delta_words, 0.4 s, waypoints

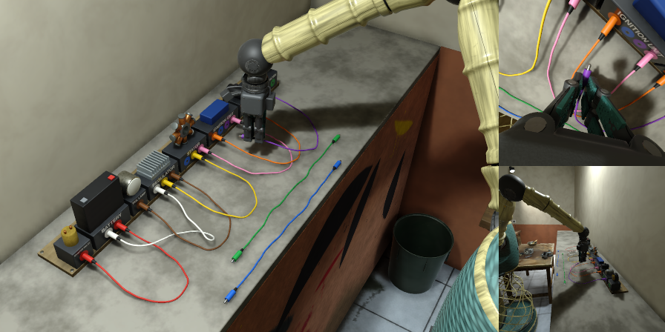R 16 954 1174, 0 100 0, 23 0 97, 10. Base. Camera 2053, 0 67 74, 100 0 0

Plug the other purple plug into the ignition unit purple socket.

R left 17 down 22 away 55 cw 19 close 10 B500500500
